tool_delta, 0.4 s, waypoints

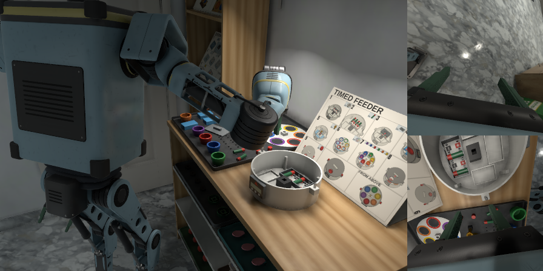R 223 515 968, 0 100 -1, -89 0 -46, 61. L -683 996 1028, -38 76 -53, -91 -41 6, 110. Base. Camera 1454, -1 47 88, 100 1 0

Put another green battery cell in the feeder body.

R399527522500501505500 L500500500 B500500500
